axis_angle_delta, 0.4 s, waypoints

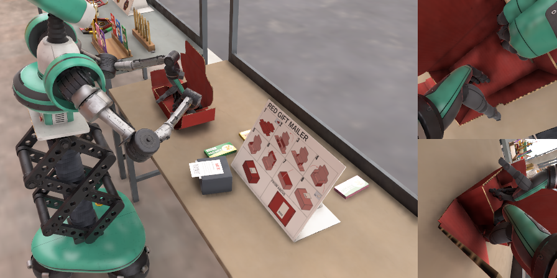R 528 -111 28, 46 0 -89, -10 99 -5, 0, tips 15 40 123, 21 53 126, 5 51 124, -12 47 121, -27 47 108. L 456 24 39, -60 1 -80, -80 1 60, 81, tips 14 12 123, 20 -80 129, 4 -88 125, -12 -91 122, -28 -95 107. Base. Camera -134 -1527 1111, 36 71 -61, 89 -46 0

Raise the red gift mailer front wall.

right position: 0.0 -0.1 -1.1; rotation: -0.18 0.98 0.07 1.5; thumb: 0.6 3.2 -1.7; index: -0.2 -2.3 -1.2; middle: 0.0 -0.8 -0.4; ring: 0.1 -0.4 -0.2; little: 0.0 0.0 0.0
left position: 0.8 0.1 -1.1; rotation: 0.06 1.00 0.06 7.9; gripper: 6.1; thumb: 0.1 -1.9 0.4; index: 0.1 -1.2 -0.2; middle: 0.0 0.2 0.1; ring: 0.0 0.2 0.0; little: 0.0 0.4 0.2
base: 0.0 0.0 0.0
